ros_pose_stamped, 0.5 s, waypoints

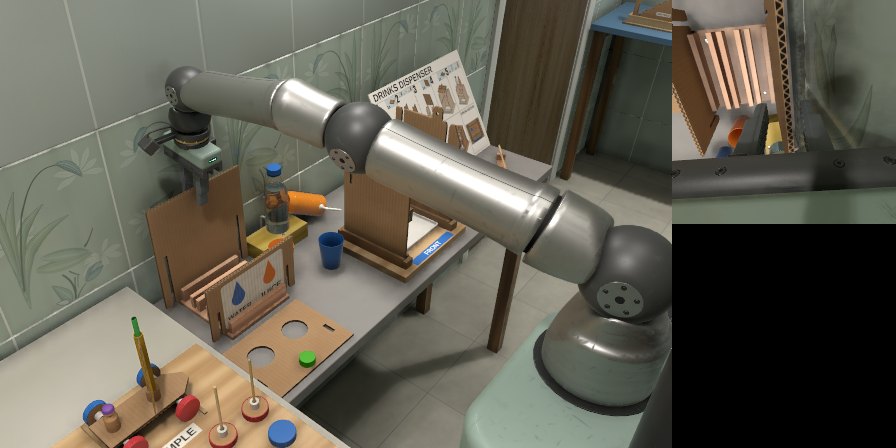R 798 73 235, 12 0 -99, 99 1 12, 31. Base. Camera -72 664 881, 53 -62 -58, -76 -65 0
pose: {position: {x: 0.7984, y: 0.0732, z: 0.2348}, orientation: {x: 0.702, y: 0.709, z: 0.044, w: 0.044}}
gripper: {position: 0.0309}
base: {forward: 0.0000, left: 0.0000, turn_left: 0.000}

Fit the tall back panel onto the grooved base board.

pose: {position: {x: 0.7983, y: 0.0733, z: 0.2342}, orientation: {x: 0.702, y: 0.709, z: 0.043, w: 0.043}}
gripper: {position: 0.0041}
base: {forward: 0.0000, left: -0.0002, turn_left: 0.000}
